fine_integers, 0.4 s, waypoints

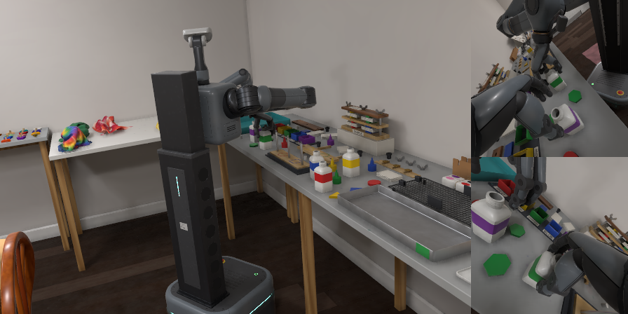R 461 0 79, 0 0 -100, 91 -41 0, 56, tips 17 9 123, 27 82 125, 6 82 124, -13 40 67. L 554 136 143, -1 0 -100, 41 91 -1, 66, tips 17 -5 124, 27 -88 125, 6 -88 124, -13 -40 67. Base. Camera -1349 -1394 669, 71 64 -29, 64 -76 -10
46055,-36,7919,26347,17091,-8,5627,1712,939,12325,2676,8204,12470,560,8228,12444,-1310,4031,6711,55374,13582,14253,-6631,-30634,104,6617,1692,-533,12405,2731,-8789,12471,560,-8811,12439,-1310,-4031,6692,0,0,0

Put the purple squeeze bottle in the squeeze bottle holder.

46037,-52,7958,26343,17099,-15,3447,1712,1374,12321,2661,7544,12471,560,7572,12447,-1313,3954,6675,55409,13578,14221,-6600,-30686,6,6671,1698,-499,12404,2727,-8844,12469,560,-8804,12469,-1313,-4029,6642,6,0,5
